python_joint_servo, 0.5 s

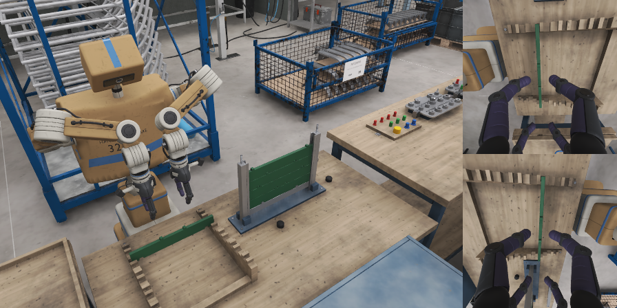R joints 125 -2 -114 88 -66 34 0, 390 -66 971, 0 0 -100, -100 0 0, 30, tips 0 -23 146, 0 23 146. L joints 126 -2 -116 88 -64 35 1, 390 66 971, 0 0 -100, 100 0 0, 30, tips 0 24 146, 0 -23 147. Torso joints 454. Base. Camera 1268 -239 1779, -71 41 -57, 53 85 -5
right.servo_j([2.186, -0.030, -1.996, 1.532, -1.152, 0.597, -0.007])
right.gripper.move(0.030)
right.move_thumb(0.000, -0.023, 0.146)
right.move_index(0.000, 0.023, 0.146)
left.servo_j([2.201, -0.036, -2.017, 1.539, -1.124, 0.609, 0.012])
left.gripper.move(0.030)
left.move_thumb(0.000, 0.024, 0.146)
left.move_index(0.000, -0.023, 0.147)
torso.move(0.454)
base.move(0.000, 0.000, 0.000)

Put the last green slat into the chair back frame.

right.servo_j([1.935, -0.057, -2.115, 1.570, -1.006, 0.325, 0.061])
right.gripper.move(0.031)
right.move_thumb(0.000, -0.024, 0.146)
right.move_index(0.000, 0.024, 0.146)
left.servo_j([1.929, -0.062, -2.109, 1.563, -1.015, 0.323, 0.062])
left.move_index(0.000, -0.024, 0.147)
torso.move(0.453)
